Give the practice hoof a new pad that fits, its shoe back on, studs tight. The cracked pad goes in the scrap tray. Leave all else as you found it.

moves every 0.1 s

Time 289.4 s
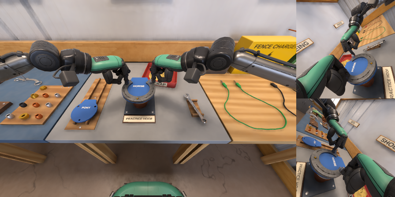C547 R506561330469593522424462553000t521544580i517546624m506544574r490540567l478539560e612539267 L479561327531592521424538447000t521456580i518455623m506457574r490460566l478461560e379538254 E500534

R473500497i500500501 L502501523i498492503
R473500497i500502501 L504501515i497488506
R481501490 L499502508i495476510
R498500501500500500500 L497501501500500500500i495474511
Ri498513506 Li494473512
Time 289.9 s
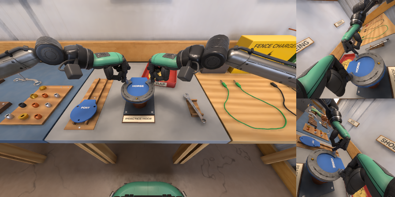C548 R503560332470593523425462554000t521543581i519537620m506544574r490540567l478539560e610538270 L479560332530593522424537447000t521458581i521471614m506457574r490460566l478461560e380538256 E500534

Ri498514505
Ri498512504 Li495476509
Li496478507
R500500500i498508502
R503488501i500499500 L504498504
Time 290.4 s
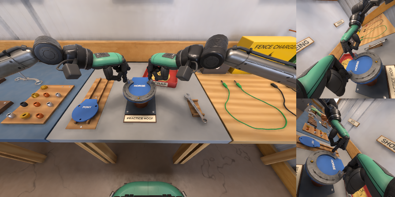C547 R503560333471593524425463554000t521544580i516554626m506544574r490540567l478539560e611538271 L479560331530593521423537447000t521457581i519463620m506457574r490460566l478461560e381538256 E500534

R508474501500501501500i501494498 L505493504
R525471498502503504500 L505486505i496477506
R543476493504504508500 L505483504i495476507
R555482489505505508500i500498500 L507481501500502500500i496477506
R556484487504505507500i500499500 L505480499499504501500i500501500
